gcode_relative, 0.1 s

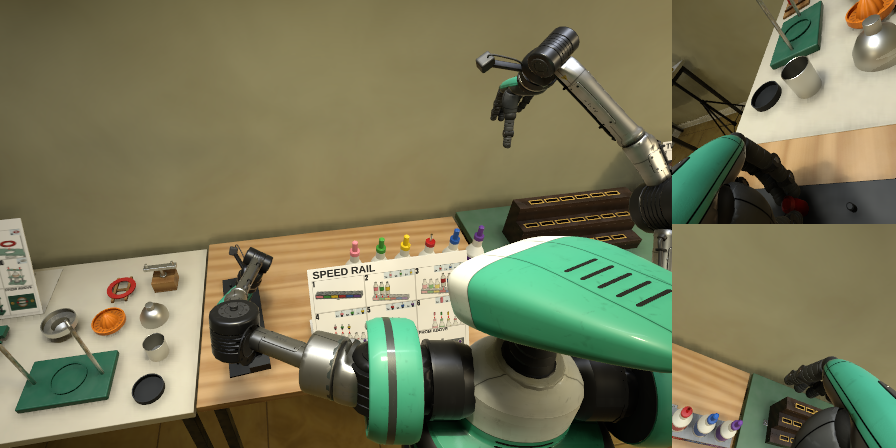R 496 -57 606, 0 0 -100, 100 -9 0, 96, tips 15 -12 123, 21 106 124, 4 106 125, -13 107 122, -28 104 102. L 400 590 40, 0 0 -100, 68 -73 0, 10, tips 15 -31 124, 24 -56 125, 7 -57 125, -10 -40 66, -22 -39 59. Base. Camera -322 283 1049, 75 1 -66, 1 -100 0

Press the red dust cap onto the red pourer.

T2 G91 G1 X0.1 Y0.1 Z4.3 A0.0 B0.0 C-0.2 S0.0
T2 M100 (little) 0.0 0.0 -1.0
